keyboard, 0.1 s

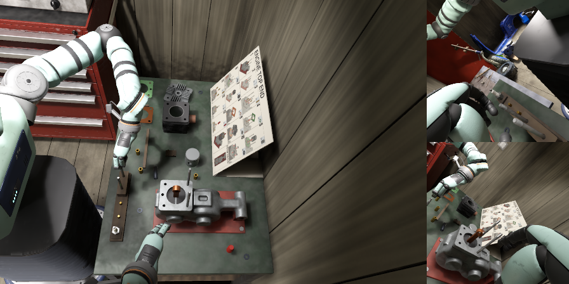R -40 715 147, 7 98 20, 35 -21 91, 81, tips 13 -10 103, 18 89 104, 3 90 105. L -170 870 439, -1 100 -5, 18 5 98, 17, tips 14 -18 91, 14 -60 92, 5 -36 63. Base. Camera 1797, 11 85 52, 99 -13 0

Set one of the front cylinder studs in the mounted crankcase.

L> a1 f1 s2 e1
